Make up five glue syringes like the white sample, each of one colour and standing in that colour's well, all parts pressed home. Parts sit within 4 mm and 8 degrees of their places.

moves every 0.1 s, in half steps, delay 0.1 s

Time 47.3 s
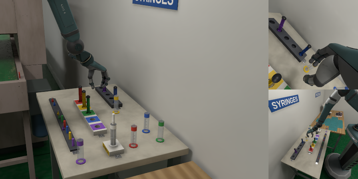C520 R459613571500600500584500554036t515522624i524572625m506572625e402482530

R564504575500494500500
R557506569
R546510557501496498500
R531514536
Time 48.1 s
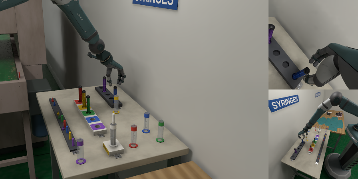C520 R476617592500600500581500559035t515522624i524572625m506572625e408498539

hold
R498512499t500504500i500495500m500496500
R498526499
R500526500t500504500i500495500m500496500
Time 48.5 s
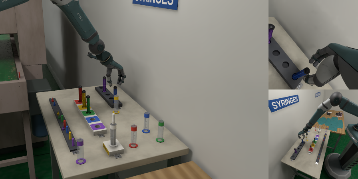C520 R476618592500600500581500559034t515523624i524571625m506572625e409498539

R500516500t500503500i500495500m500496500
R499508498t500503500i500495500m500496500
Rt500503500i500495500m500496500
R500500500t500503500i500495500m500496500
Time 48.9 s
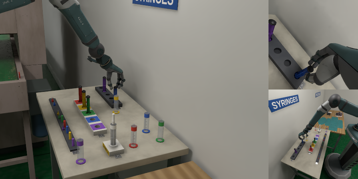C520 R476622592500600500581500559024t515527624i524565625m506566625e410501540

Rt500504500i500495500m500496500
Rt500504500i500495500m500496500
Rt500499500i500495500m500496500
Ri500499499m500496500
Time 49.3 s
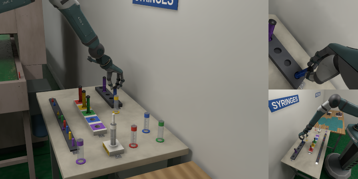C520 R476622592500600500581500559015t515530624i524559626m506562625e410501540

Rm500495500
R500498500i500501500m500495500
R500482500t500507499i499497500m500499499
R499466498t501516496i499492498m500496497
